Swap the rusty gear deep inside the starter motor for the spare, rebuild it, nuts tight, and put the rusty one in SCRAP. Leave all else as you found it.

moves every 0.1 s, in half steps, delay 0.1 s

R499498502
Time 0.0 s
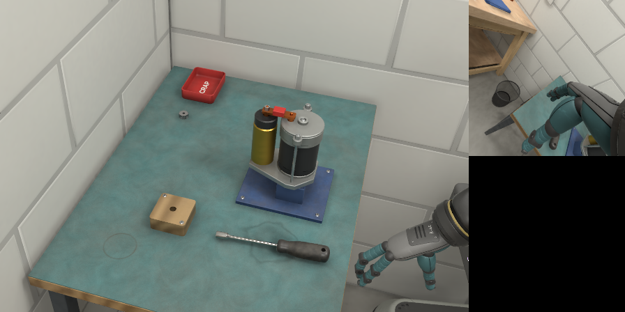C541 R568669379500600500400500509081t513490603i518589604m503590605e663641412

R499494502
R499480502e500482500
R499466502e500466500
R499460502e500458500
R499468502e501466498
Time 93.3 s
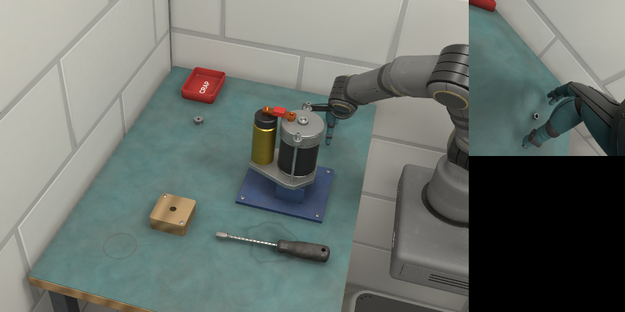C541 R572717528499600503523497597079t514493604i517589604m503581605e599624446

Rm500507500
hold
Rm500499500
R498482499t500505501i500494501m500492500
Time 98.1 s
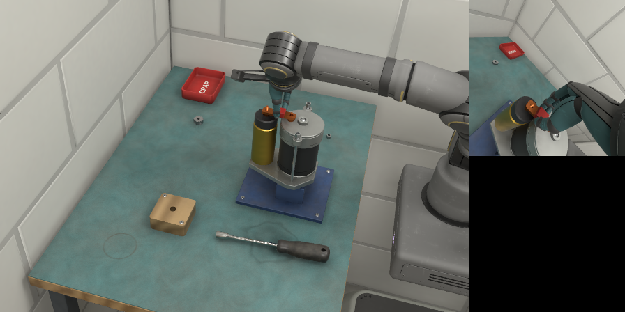C541 R533671485500600500529500596014t513524604i517551606m504551605e602628435

Re517460558
Re515464561
Re513468561
R500500500e512474560
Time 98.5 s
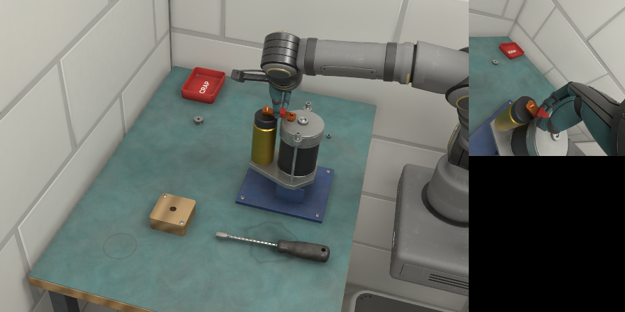C541 R533671485501600500529500596014t513524604i517550606m504551605e604622443

Re509482544
hold
hold
hold
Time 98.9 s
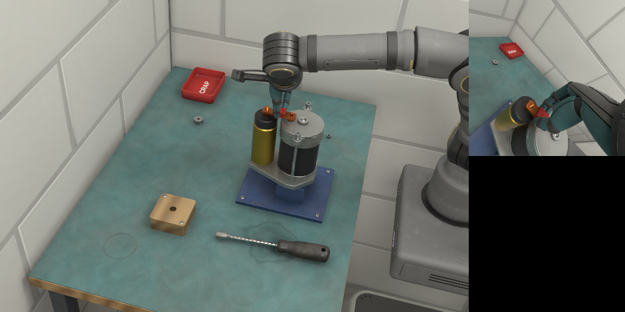C541 R533671485500600500529500596014t513524604i517550606m504551605e605619450

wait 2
R500488500
R500474500
R500452500e504500495
R501438503501500503500e504500495
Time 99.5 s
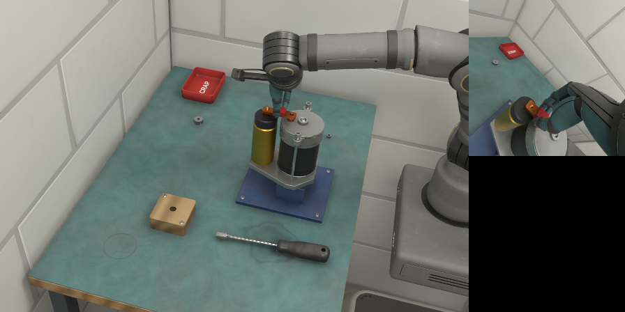C541 R533670485500600500529500596014t513524604i517550606m504551605e606619451

R505440515e506496502
R514454535500500500500
R525486565
R535516588
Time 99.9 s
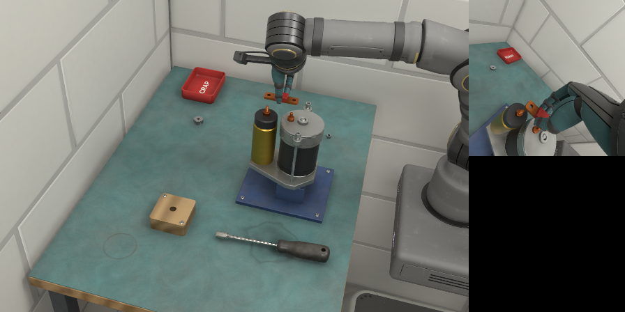C541 R533661487499600500529500596014t513524604i517550606m504551605e606618451

R542544605501500498500
R544564611e521486534
R543582608e512490530
R541594601e502496524
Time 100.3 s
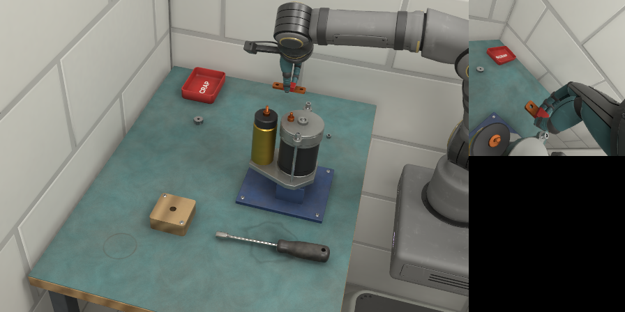C541 R539666501500600500529500596014t513524604i517550606m504551605e610616455

R539602596e488502515
R538606593e476508508
R538608593e462514505
R538608593501500498500e453520506
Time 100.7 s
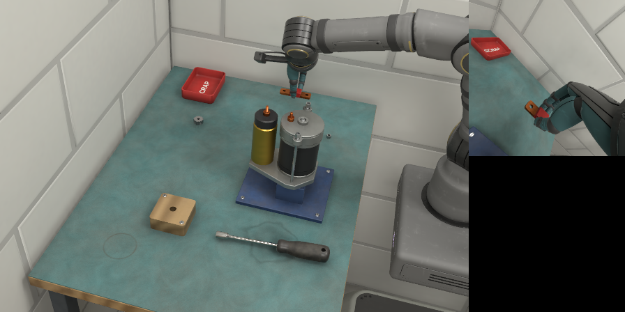C541 R545681516501600500529500596014t513524604i517550606m504551605e609616458

R538608593
R538608593
R538608593e423544512
R536606591e416554513
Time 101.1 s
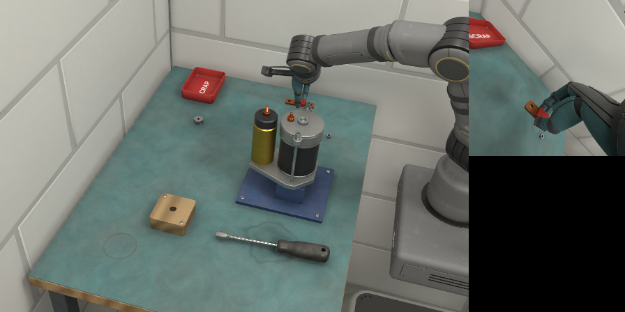C541 R551698531502600500529499596014t513524604i517550606m504551605e600620459

R531600576e420558513
R523588558e430556510
R514568535e450546507
R506548517e466532504
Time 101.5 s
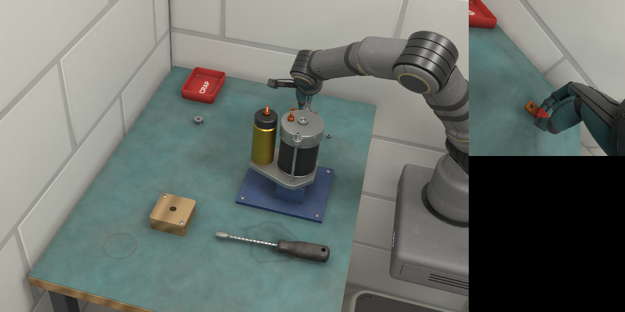C541 R556714543502600500529500596014t513524604i517550606m504551605e588628461

R503528508
hold
hold
hold
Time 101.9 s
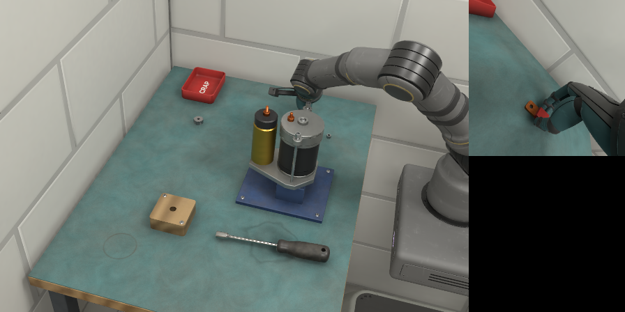C541 R557720545502600500529499596014t513524604i517550606m504551605e584632461

hold
Rt500507498i500494498m500498499
Rt501500500i500500501m500499500
Rt500499500i500501500m500501500
Rt500499500i500502500m500502500
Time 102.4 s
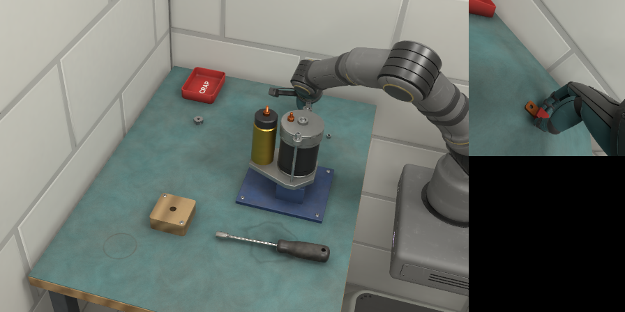C541 R557721545502600500529499596015t512523605i517550606m504551605e584632461

Rt500499500i500503499m500503500
Rt500498500i500503500m500504500
Rt500493500i500512499m500508500
Rt500494500i500509499
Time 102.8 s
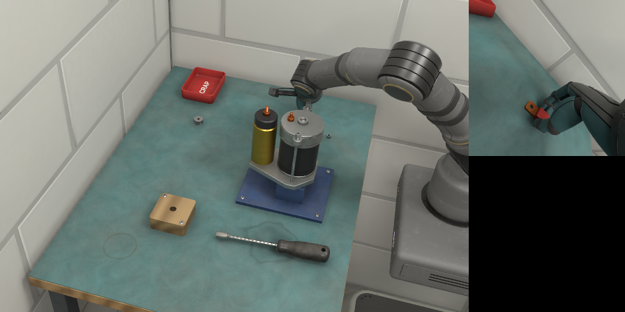C541 R557721545502600500529499596020t513521605i517553606m504554605e584632461

Rt500497500i500508499
Rt500501500i500502500
Ri500499500
hold
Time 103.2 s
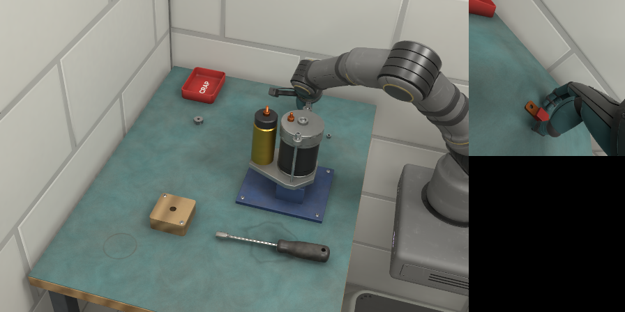C541 R557721545502600500529499596031t513517605i517561605m504561605e584632461

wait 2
R500490500
R500474500
R500466500
hold
R499486502
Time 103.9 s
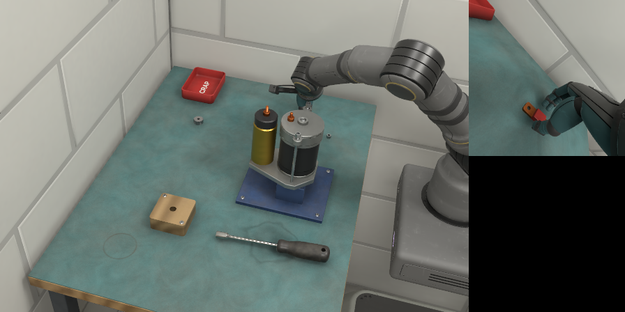C541 R557718545501600500529499596030t513518605i517561605m504561605e585631461

R499494502
hold
hold
hold
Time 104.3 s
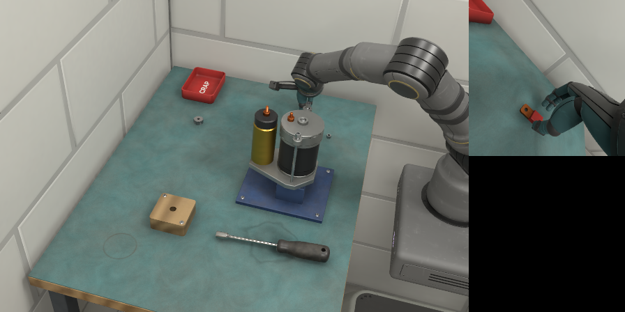C541 R557716545502600500529499596030t513518605i517561605m504561605e586630461

Rt500499500i500501501m500499500
Rt500494501i500508502m500492495
Rt500484501i498518501m501479480
Rt500476499i496524498m501478468
Rt500477498i496521497m502486467
Rm502495479
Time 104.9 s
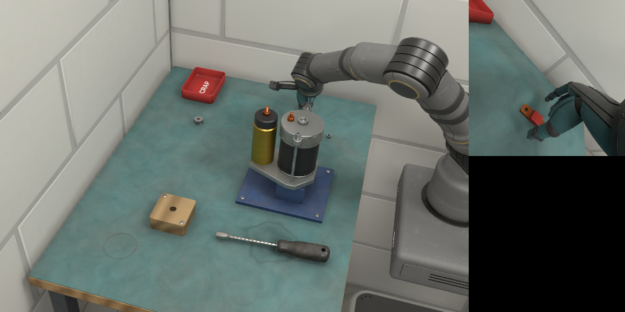C541 R557716545502600500529499596047t513500605i515581606m505539581e586630461

Rm500499487
hold
hold
hold
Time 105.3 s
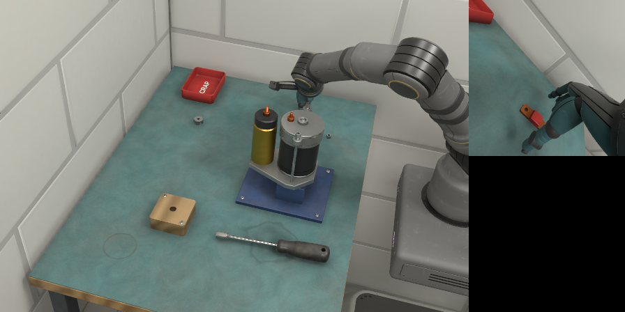C541 R557716545502600500529499596061t513490603i513589604m505537563e586630461

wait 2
R498476493500498500500t500507501i499493501
R496450483500496500500t500510498i499487495
R491420460500490500500t500514493i500484490
R488400442500486500500t500513488i500487487e578446468
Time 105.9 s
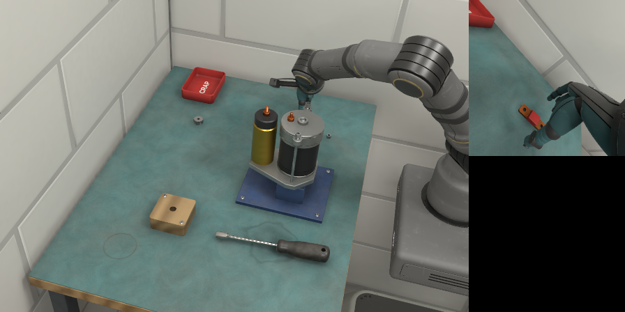C541 R556712544502600500528499596048t513497603i512578603m505537563e588628460

R486390424500482500500t500511489i501490491e597442468
R486386418498482499500t501512492i501491496
R485386415498480499500t500502499i500499499
R485386415498480499500t500498500i500498500
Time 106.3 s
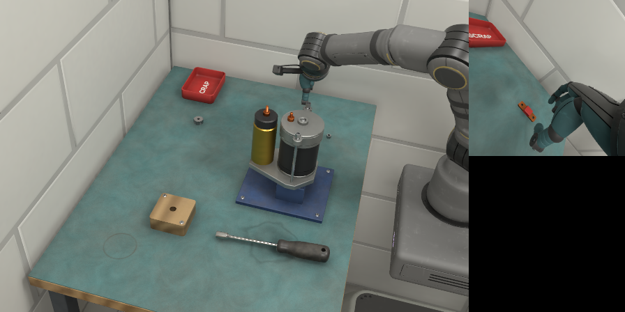C541 R554695532501600501519499598026t513512592i513565592m505537563e601620455

R485386415498480499500t500502499i500498500
R485386415498480499500i500497499
R485392415498480499500t500508498i501495499m500500498
R484404413500480500500t500500499i500499500m500499500
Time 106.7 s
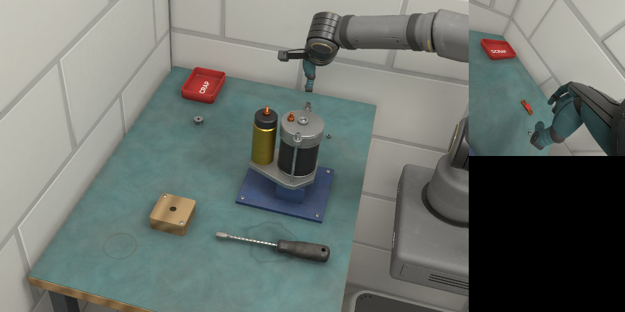C541 R551677519501600500508499600024t513514591i514563591m505537563e616614453

R481430403500478500500t500499500i500499500
R478458389500474500500t500502499i500497499m500500499
R474482375498470499500t500501500i500501500m500501500
R474494366498468499500t500502500i500498500m500500499
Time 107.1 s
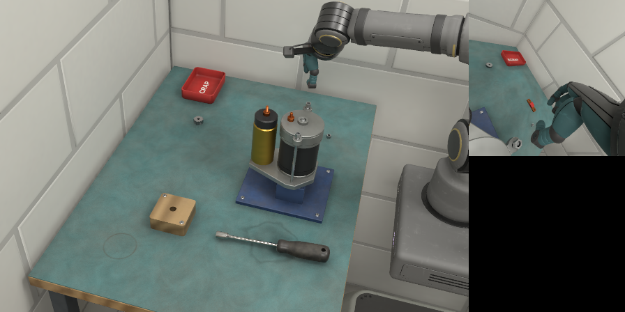C541 R548666504500600501495499600020t513516590i514560591m505536562e623615447

R473498362497468501500t500500501i499503501m500500501
R473500362499468502500
R473508372499470502500i500502500
R478516389498474499500
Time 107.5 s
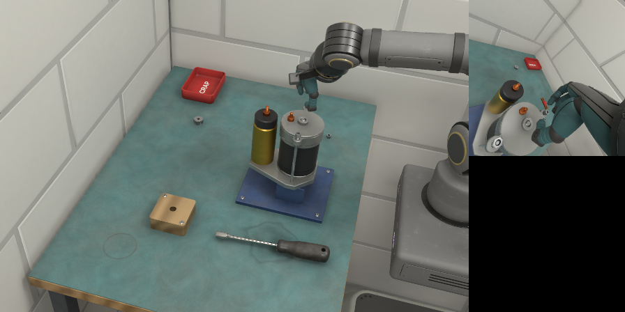C541 R544666482500600501478499598020t513516591i514562592m505537562e629617440

R485532422498480499500
R490540453
R495534479
hold
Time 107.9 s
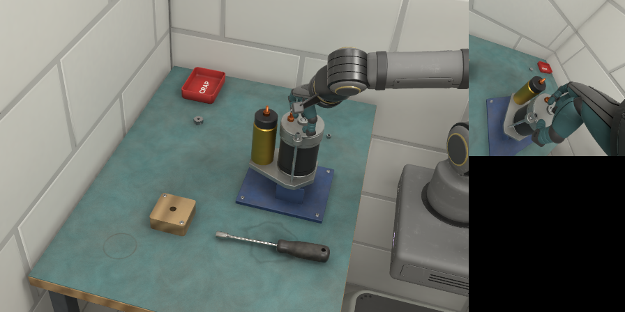C541 R542671470500600500468500595020t513516591i514562591m505537562e631618438

hold
hold
hold
R499504502500516500500t501503499i500497500e487508484
R499508502500530500500t501505499i500495500
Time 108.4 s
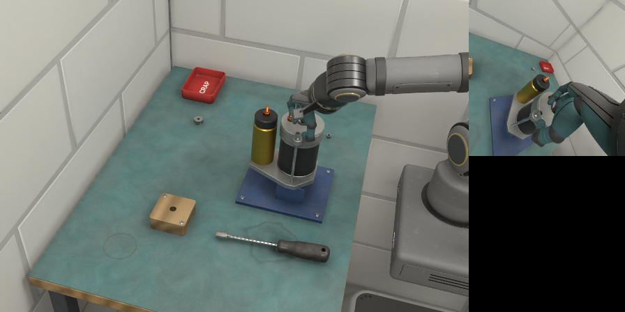C541 R542672469500600500468500595020t513516591i514562591m505537562e631618438

R497518501500534500500
R497524501500528500500i501495500
R499522504500518500500t500502500i500495500
hold
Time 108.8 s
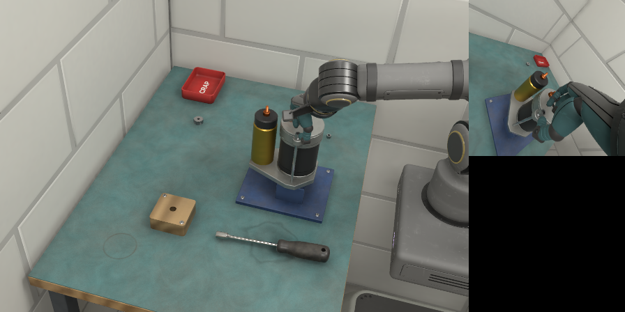C541 R542674469500600500482500598013t514521590i514558591m505537562e627620434

Rt500502500i500495500
Rt501503500i501495500
Ri501495500
Rt500503500i500495500
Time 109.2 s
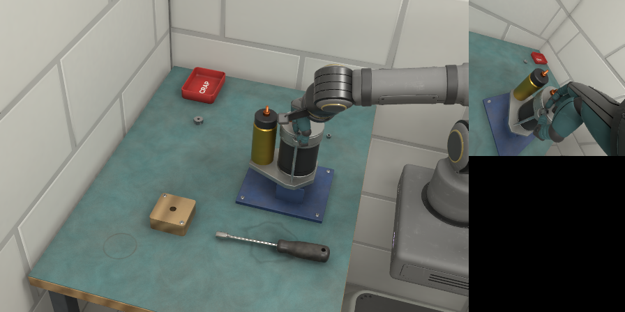C541 R542676469500600500486500599008t514523590i515552592m505537562e625621433

Rt500503500i500495500
Rt500503500i501495500
Rt500503500i500499500
Rt500503500
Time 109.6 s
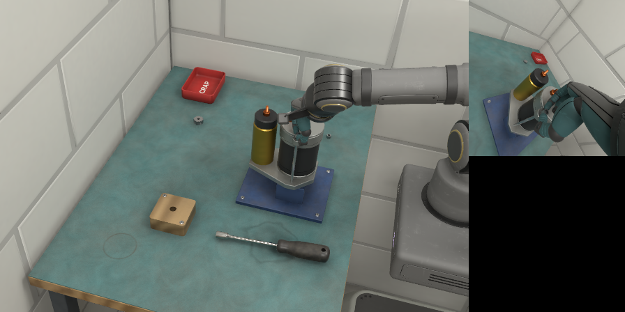C541 R542676469500600500486500599003t515527590i515547592m505537562e625621433

R500500500t500501499i500498498
Rt500502498i501495497m500500498
Rt501504497i502492496m500500497
hold
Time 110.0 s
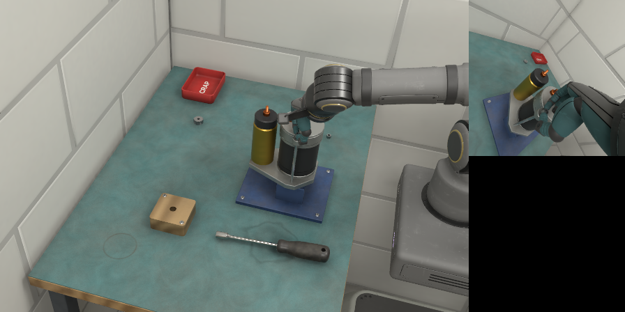C541 R542676469500600500486500599002t515528590i515548592m505537562e625621433

Rt501505499m500500497
Rm500500497
hold
Rt500504498m500500497
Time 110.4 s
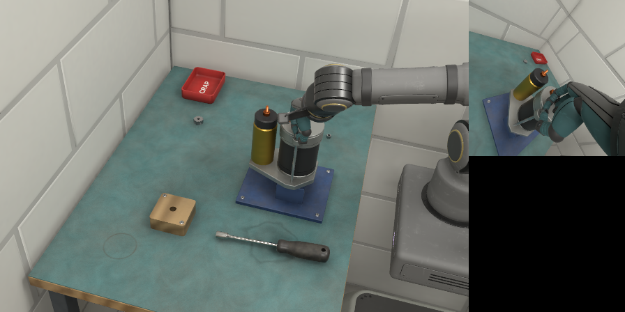C541 R542676469500600500486500599001t515528590i517547592m505537558e625621433

hold
hold
R500494500m500500498
R500486500
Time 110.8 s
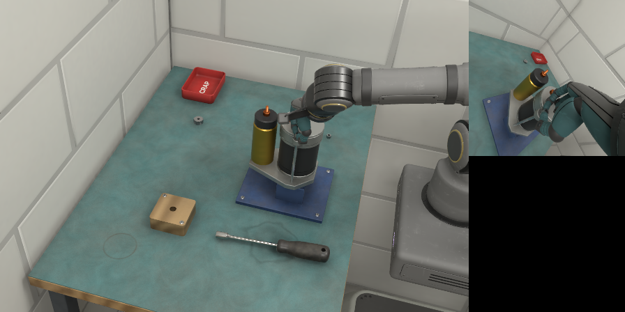C541 R542676469500600500486500599001t515528590i517547592m505537555e625621433

R500480500
R498478499m500501498
R493478491500494500500
R487482478500486500500
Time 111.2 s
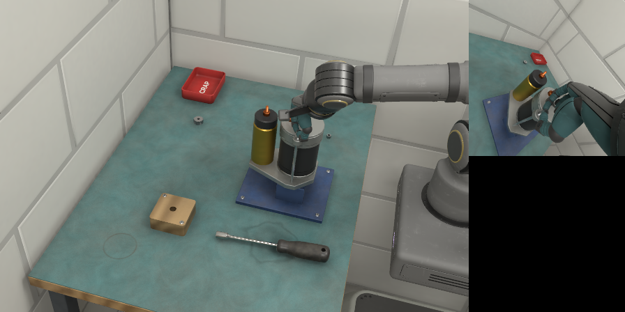C541 R542674469500600500486500599001t515528590i517546592m505537554e626621433

R477500459499474502500
R471524442499464502500
R464554431499456502500
R461578423501454503500
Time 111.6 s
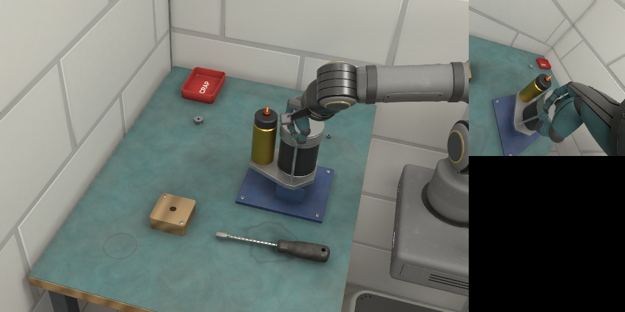C541 R539673463499600500476500597001t515528590i517546592m505538552e626620434

R459594422501452503500
R459602421501452503500
R459606421499452502500t502505498
R459606421499450502500
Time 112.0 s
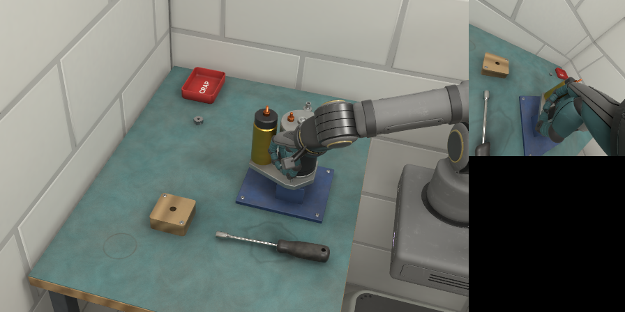C541 R533686451498600501452498588001t515528590i517546592m505538552e625622431

R459608421499450502500
R459608421499450504500
R459606422499452504500
R462604426499454504500
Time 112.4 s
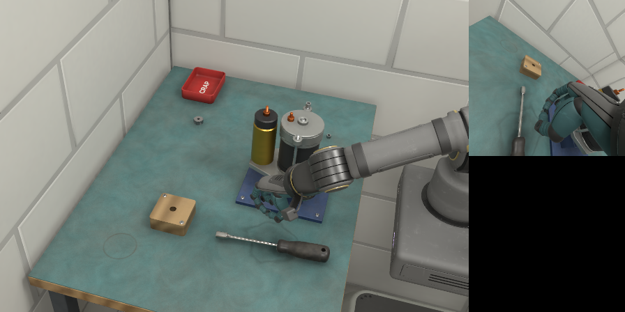C541 R526703439498600501431498572002t516528590i517546592m505538552e620627426

R469596441499462502500
R478586457499474502500
R487564478499484502500
R493544489
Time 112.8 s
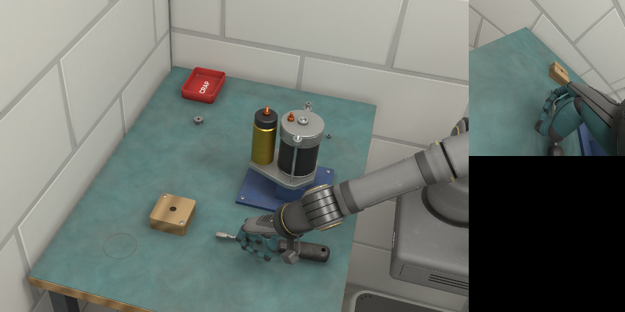C541 R521718428496600500417497556002t516528590i517546592m505538552e614634421

R497526497
hold
hold
hold
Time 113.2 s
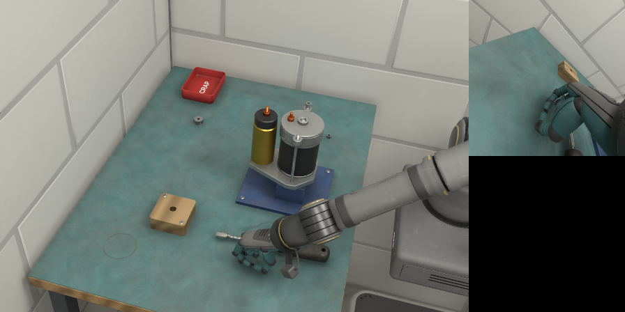C541 R520724427496600500415496553002t516528590i517546592m505538552e612637419

hold
Rt500503499i500497498
Rt500501500i500499500
Rt500499500i500501500
Rt500498500i500502500
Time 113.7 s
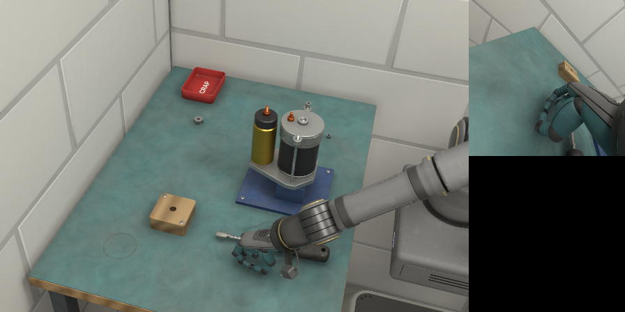C541 R520724427496600500415496553002t516527590i517546592m505538552e612637419

Rt500497500i500503500
Rt500497500i500503500
Rt499492500i499510500m500499504
Rt498489501i498514500m500500505
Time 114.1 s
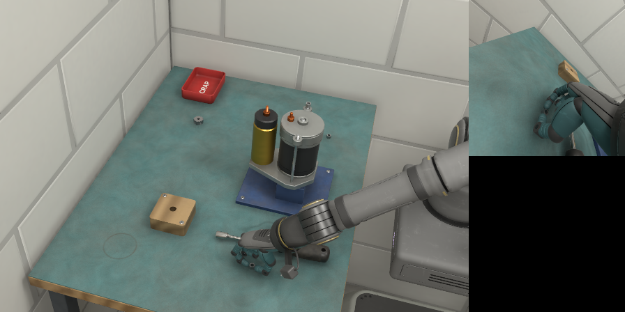C541 R520724427496600500415496553007t516524590i517550592m505538552e612637419

Rt498492500i497512499m500500506
Rt499497500m500500505
Rt499500500m500500504
Rm500499504
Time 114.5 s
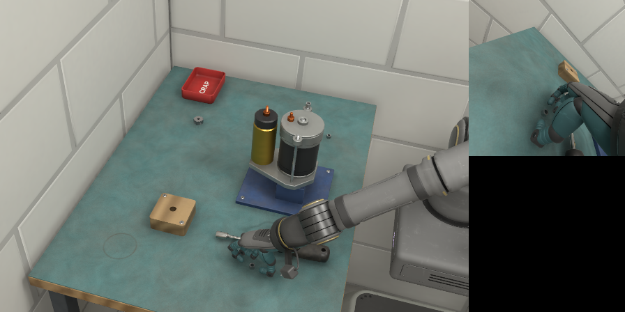C541 R520724427496600500415496553022t514516590i514562591m505537559e612637419

hold
hold
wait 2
R501484503
R500458504e507474520
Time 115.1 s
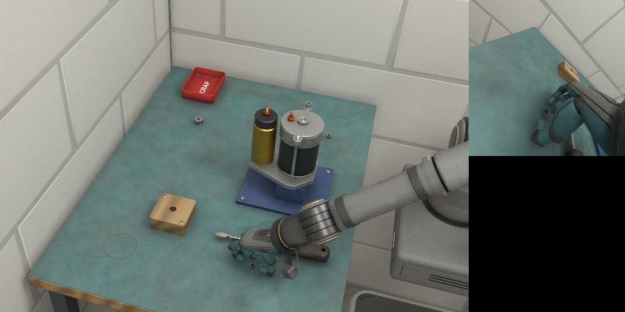C541 R520724427496600500415496553021t513516590i514563591m505536562e612637419

R505428515498504499500
R513404535498510499500
R523394558499518497500
R532390578501526498500
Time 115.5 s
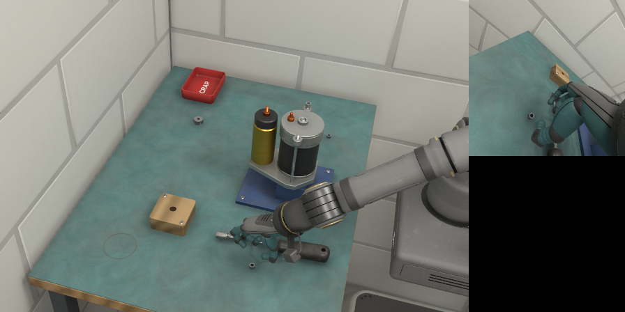C541 R521713429496600499417497555021t513516590i514563591m505536562e615631423

R538394591501530498500
R542396599501534498500
R543396602499534497500
R545396602499534497500
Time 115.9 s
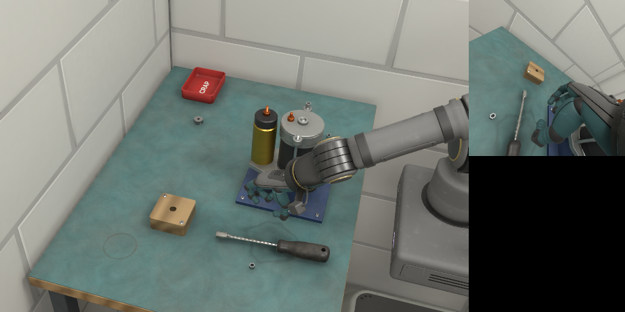C541 R527697443496600500426497567021t513516590i514563591m505536562e622623430

R545396602499534497500e541466556
R544396604500534496500
R543400606501536496500
R546408611501536496500
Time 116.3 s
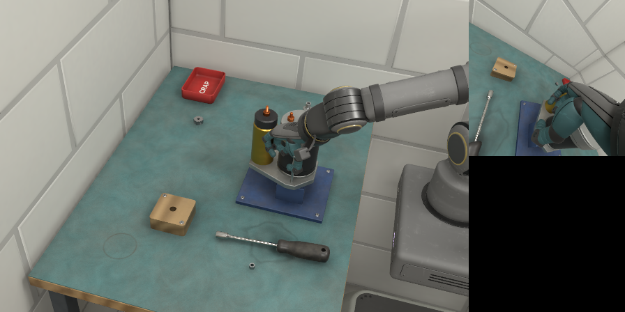C541 R534680458497600499439499580021t513516590i514563591m505536562e629617439

R550424617501538498500
R553444625499542497500
R554468629499542497500
R554488629499542497500
